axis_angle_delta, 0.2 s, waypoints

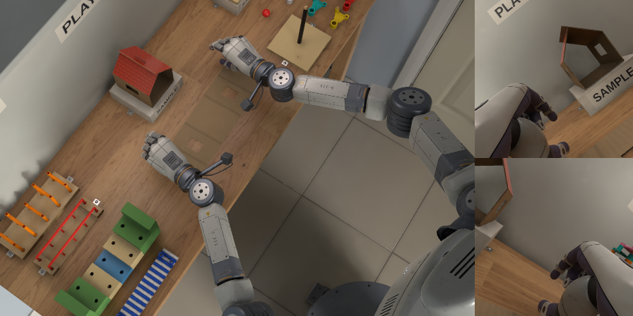R 816 -348 42, 67 -9 -74, 73 -9 68, 20, tips 15 23 124, 15 71 125, 6 43 74, -10 40 66, -21 39 60. L 799 -40 42, 66 -11 -75, -74 13 -67, 19, tips 15 -23 124, 15 -71 125, 6 -43 74, -10 -40 66, -21 -39 60. Base. Camera 306 327 1551, 19 -29 -94, -82 -57 1

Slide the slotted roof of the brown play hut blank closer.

right position: -0.2 0.0 -1.3; rotation: -0.35 -0.75 -0.56 0.1; gripper: 2.0; thumb: 0.0 0.0 0.0; index: 0.0 0.0 0.0; middle: 0.0 0.0 0.0; little: 0.0 0.0 0.0
left position: -0.2 0.0 -1.3; rotation: -0.85 -0.50 0.13 0.1; thumb: 0.0 0.0 0.0; index: 0.0 0.0 0.0; middle: 0.0 0.0 0.0; ring: 0.0 0.0 0.0; little: 0.0 0.0 0.0
base: 0.0 0.0 0.0
